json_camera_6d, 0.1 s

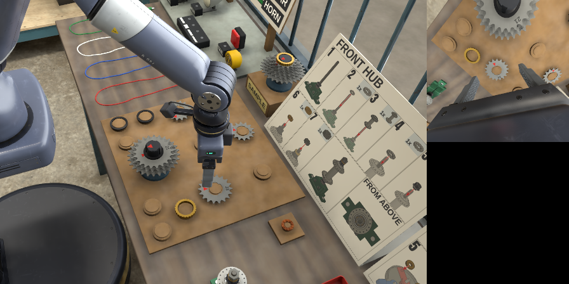R -15 44 912, -7 63 78, -4 -78 63, 91. Base. Camera 828, 7 -63 -77
{"arm": {"position": [-0.015, 0.044, 0.912], "rotation": [-0.997, -0.015, -0.079, -0.038, -0.778, 0.627], "gripper": 0.091}, "base": [0.000, 0.000, 0.000]}

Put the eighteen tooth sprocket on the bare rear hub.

{"arm": {"position": [0.002, 0.069, 0.930], "rotation": [-0.981, 0.107, -0.163, -0.186, -0.769, 0.611], "gripper": 0.091}, "base": [0.000, 0.000, 0.000]}
